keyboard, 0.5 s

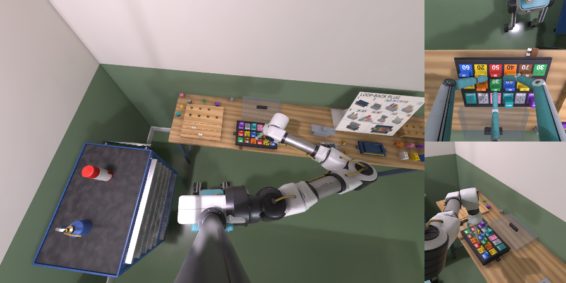R 339 998 419, 2 99 14, -80 -7 59, 43, tips 0 -28 200, 25 14 200, -24 14 200. Base. Camera 1095, -1 93 36, 100 1 0

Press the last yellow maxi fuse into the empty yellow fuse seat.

> d2 x1 B 32 21 0.0
